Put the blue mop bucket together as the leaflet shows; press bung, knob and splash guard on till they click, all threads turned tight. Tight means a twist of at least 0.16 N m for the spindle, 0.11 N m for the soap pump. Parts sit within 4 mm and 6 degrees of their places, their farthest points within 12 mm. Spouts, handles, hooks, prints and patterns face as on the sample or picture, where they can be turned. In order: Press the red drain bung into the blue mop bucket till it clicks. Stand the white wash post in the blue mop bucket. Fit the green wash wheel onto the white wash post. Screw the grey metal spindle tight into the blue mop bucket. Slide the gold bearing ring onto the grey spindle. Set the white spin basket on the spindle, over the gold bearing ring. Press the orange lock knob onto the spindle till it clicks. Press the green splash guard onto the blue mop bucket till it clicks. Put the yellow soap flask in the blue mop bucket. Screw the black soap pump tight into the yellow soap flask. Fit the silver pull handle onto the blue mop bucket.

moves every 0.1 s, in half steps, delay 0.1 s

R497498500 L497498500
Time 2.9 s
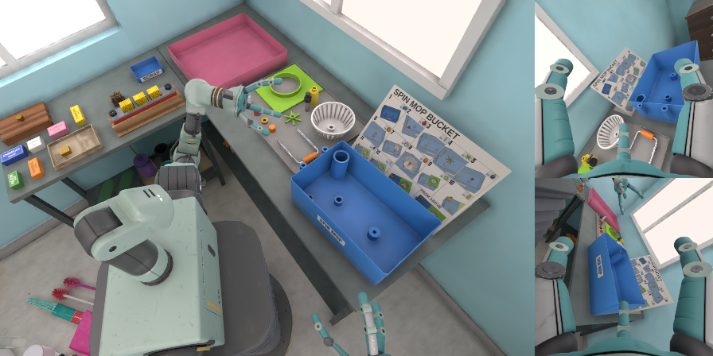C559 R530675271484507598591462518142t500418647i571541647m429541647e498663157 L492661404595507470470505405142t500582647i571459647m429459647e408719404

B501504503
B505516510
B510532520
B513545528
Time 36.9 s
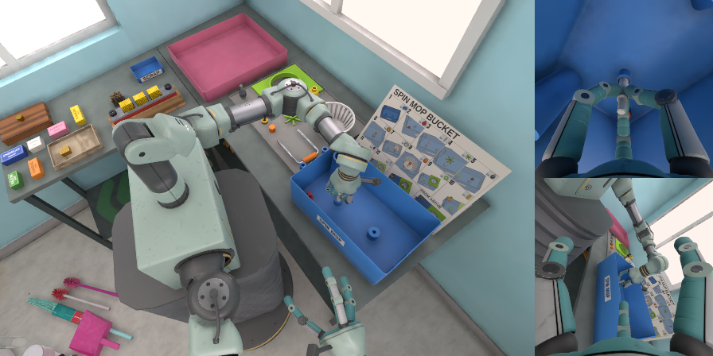C559 R515675283468507595587462532142t500418647i571541647m429541647e479654185 L544729367500600505532505405008t500510644i511494645m489493645e505669423

L497524500e499528494
L496524502e499528494
L496524502e498526496
L496522502e500514497
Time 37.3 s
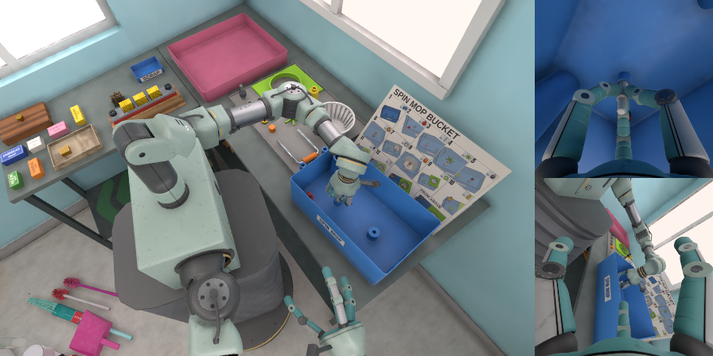C559 R515675283468507595587462532142t500418647i571541647m429541647e479655185 L544733367500600505532505405008t500510644i511494645m489493645e504672422

L496522502e500512497
L496522502t500465472m544525446e498518496
L496522502t500463468i456526445m543526448e499518494
Le498518496
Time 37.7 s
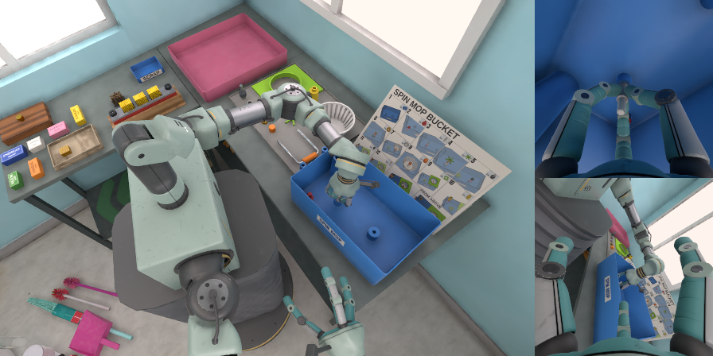C559 R514675283468507595587462532142t500418647i571541647m429541647e479655185 L544733367500600505532505405008t500510644i511494645m489492644e504673422

hold
hold
L496516502t500470477i462522462m537522464
L496510502t500489494i484509491m516509491
L496502502t500501500i500500501m500500501
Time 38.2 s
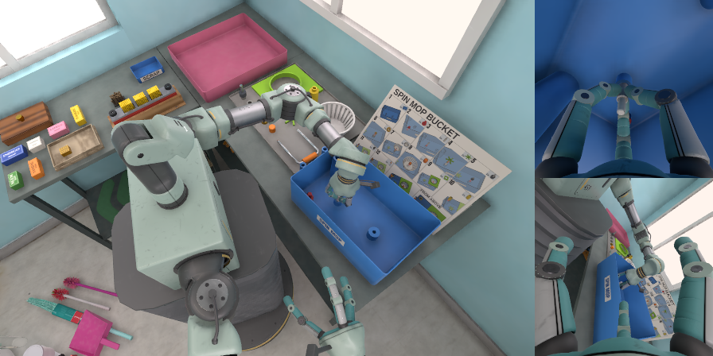C559 R514675283468507595587462532142t500418647i571541647m429541647e479655185 L544733367500600505532505405008t500510644i511494645m488492645e504673422

L496494502t500502500i501500500m499500500
L496478502t500503500i502499500m498499500
L496454502t500503500i502499499m498499499
L494422501499500494500t500511501i509494500m492495500
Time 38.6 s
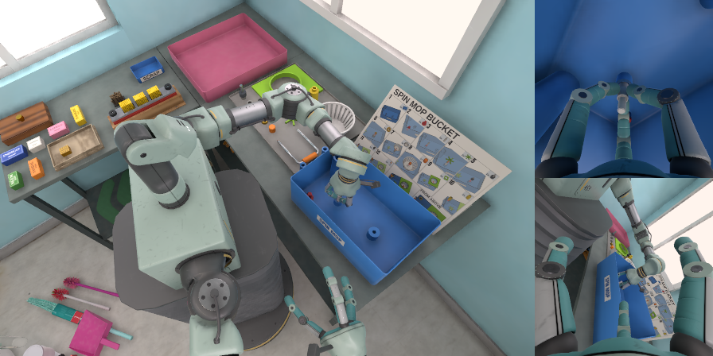C559 R515675283468507595587462532142t500418647i571541647m429541647e479655185 L544731367499600505532505405015t500514644i514492646m485491645e505670422

L493400503498498486500t500511502m492495501
L489386512496496475500m494497501
L486382527496494465500t500504501
L478388551498494459500i501500500
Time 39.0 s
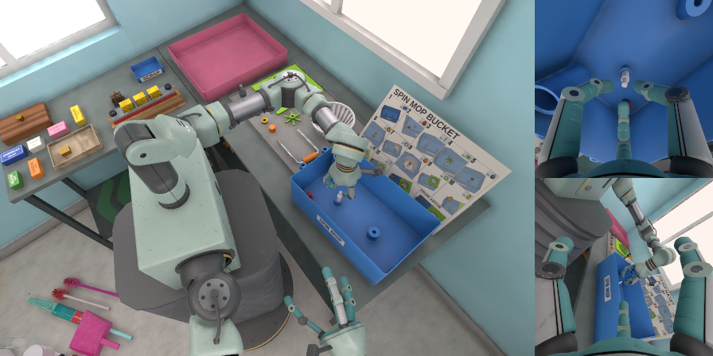C559 R515675283468507595587462532142t500418647i571541647m429541647e479655185 L544715368509600504533501406034t500524646i522487646m478487646e504662425

L469404574500494458500e435460586
L461432598504492461500e419478595
L455462613506492465500
L454492622509490470500
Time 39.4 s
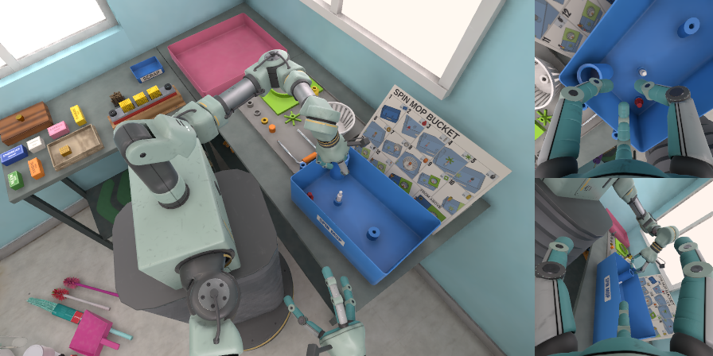C559 R515675283468507595587462532142t500418647i571541647m429541647e479655185 L538699384535593506537492407035t500526647i522487646m478487646e489654444

L453510624512490474500
L454524622513490482500
L454528622514488488500
L455528623512488497500
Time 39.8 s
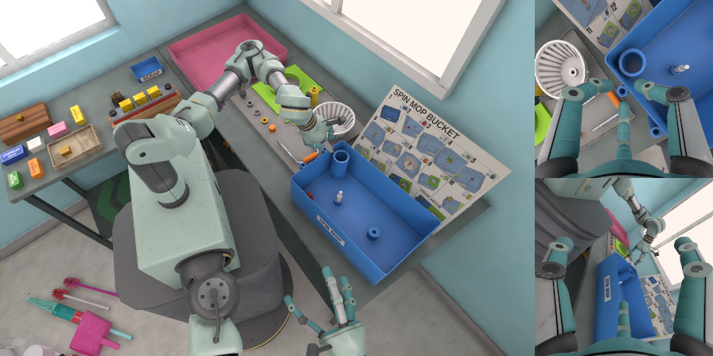C559 R515675283468507595587462532142t500418647i571541647m429541647e479655185 L532701402546588513540492409035t500526647i522487646m478487646e475656455

L455526623512488501500
L455526623509488509500
L458526623507488515500
L458526623500490520500
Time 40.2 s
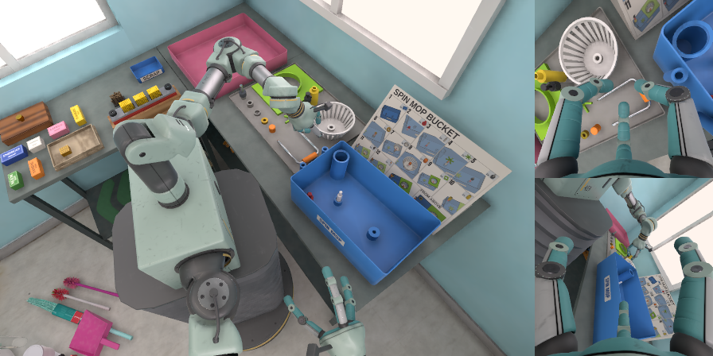C559 R515675283468507595587462532142t500418647i571541647m429541647e479655185 L525706424544587522547499412035t500526647i522487646m478487646e456658464

L460526624497490525500
L460528624489490529500
L460530624485490531500
L459536621479490532500
